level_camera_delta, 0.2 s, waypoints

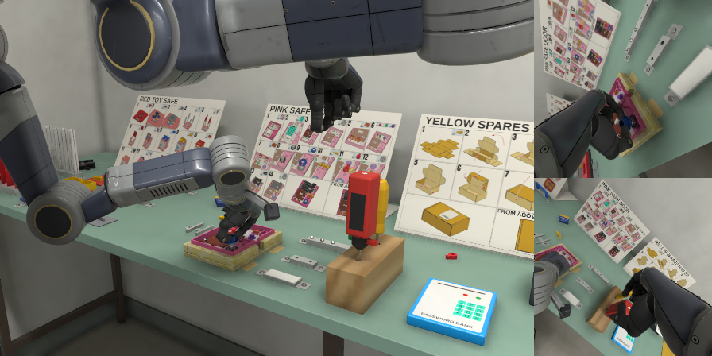R 91 135 757, 0 100 0, 41 0 91, 4, tips 18 33 106, 18 61 108, 6 44 74, -10 40 66, -21 39 59. L -80 379 904, -43 87 22, -56 -7 -82, 8, tips 17 -30 107, 18 -61 109, 7 -45 63, -10 -43 56, -22 -42 50. Base. Camera 428, 0 27 96, 100 1 0

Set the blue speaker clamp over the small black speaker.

R500500500500500500501t500499500i501500500m500500500r500501500l500500500 L502507501500500500492t499495497i502509496m500500500r500500500l501501501 B500499500
